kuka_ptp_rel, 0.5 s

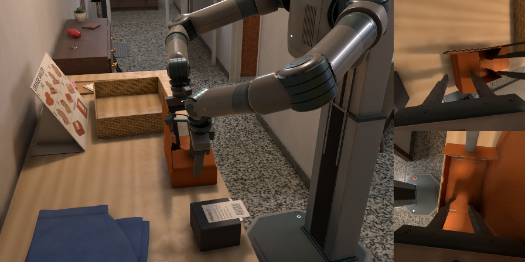R joints 66 28 -92 104 72 -72 -7, 510 -36 68, -6 21 -98, 99 -10 -9, 57. L joints 81 44 -111 106 89 -49 53, 537 156 92, -4 -36 -93, -10 -93 36, 69. Torso joints 802. Base. Camera 846 1262 788, -24 -86 -45, -96 27 0

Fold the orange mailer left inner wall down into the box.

R: PTP_REL {A1 0.07, A2 -0.01, A3 0.03, A4 0.01, A5 0.08, A6 -0.06, A7 0.01}
R: GRIP(59.3)
L: PTP_REL {A1 -1.05, A2 -1.25, A3 -0.14, A4 -0.83, A5 -0.10, A6 1.36, A7 0.29}
L: GRIP(68.4)
SET_torso({t1 -0.9})
